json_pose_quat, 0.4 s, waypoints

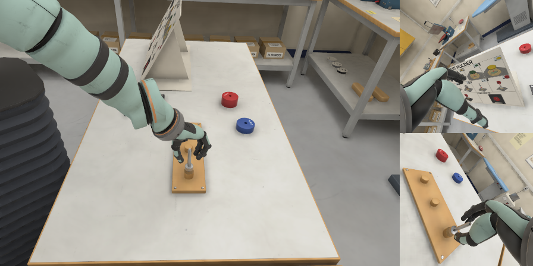R 318 -572 81, 0 0 -100, 96 -27 0, 27, tips 13 20 104, 20 60 105, 5 60 105. L 460 -83 333, 0 0 -100, -100 0 0, 81, tips 13 10 103, 18 -89 104, 3 -90 105. Base. Camera 20 -908 525, 54 55 -64, 74 -67 5
{"right": {"position": [0.318, -0.572, 0.081], "rotation": [0.002, -0.798, -0.603, -0.001], "gripper": 0.027, "thumb": [0.013, 0.020, 0.104], "index": [0.020, 0.060, 0.105], "middle": [0.005, 0.060, 0.105]}, "left": {"position": [0.460, -0.083, 0.333], "rotation": [0.000, -0.707, 0.707, 0.001], "gripper": 0.081, "thumb": [0.013, 0.010, 0.103], "index": [0.018, -0.089, 0.104], "middle": [0.003, -0.090, 0.105]}, "base": [0.000, 0.000, 0.000]}

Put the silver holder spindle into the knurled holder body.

{"right": {"position": [0.319, -0.571, 0.051], "rotation": [0.001, -0.798, -0.603, 0.000], "gripper": 0.031, "thumb": [0.013, 0.018, 0.104], "index": [0.020, 0.061, 0.105], "middle": [0.005, 0.061, 0.105]}, "left": {"position": [0.460, -0.082, 0.332]}}
